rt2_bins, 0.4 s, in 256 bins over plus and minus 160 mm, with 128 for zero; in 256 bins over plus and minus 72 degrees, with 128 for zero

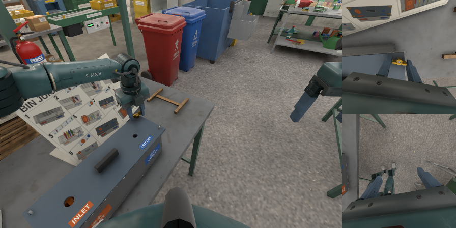R 379 -328 318, 0 -1 -100, 0 -100 1, 96. L 557 154 133, 0 0 -100, 67 -75 0, 39. Base. Camera 111 3 571, 72 2 -69, 3 -100 0

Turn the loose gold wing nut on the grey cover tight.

0 128 128 128 128 128 128 34 129 129 128 128 128 123 149 128 128 128
